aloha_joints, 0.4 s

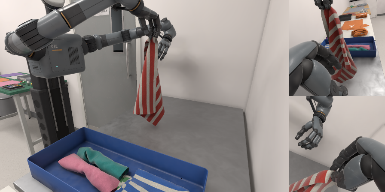R joints 88 36 -44 75 101 -64 -16, 649 82 1286, 10 32 -94, 28 90 34, 0, tips 17 43 121, 24 56 124, 6 56 123, -13 51 121. L joints 80 79 -67 71 148 -86 -40, 577 303 1172, -32 -34 -88, -50 85 -15, 36, tips 16 -21 124, 26 -73 124, 6 -73 124, -15 -73 121. Torso joints 688. Base. Camera 1004 -626 1260, -46 83 -32, 88 48 0
[1.401, 1.387, -1.162, 1.233, 2.586, -1.496, -0.692, 0.37, 0.016, -0.021, 0.124, 0.026, -0.073, 0.124, 0.006, -0.073, 0.124, -0.015, -0.073, 0.121, 1.536, 0.629, -0.764, 1.306, 1.765, -1.124, -0.287, 0.00, 0.017, 0.043, 0.121, 0.024, 0.056, 0.124, 0.006, 0.056, 0.123, -0.013, 0.051, 0.121, 0.688, 0.000, 0.000, 0.000]

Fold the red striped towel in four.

[1.368, 1.422, -1.189, 1.273, 2.584, -1.382, -0.529, 0.38, 0.017, -0.020, 0.124, 0.026, -0.073, 0.124, 0.006, -0.073, 0.124, -0.015, -0.074, 0.121, 1.536, 0.629, -0.764, 1.305, 1.765, -1.124, -0.287, 0.00, 0.019, 0.059, 0.114, 0.023, 0.043, 0.119, 0.006, 0.051, 0.121, -0.013, 0.051, 0.121, 0.688, 0.000, 0.000, 0.000]
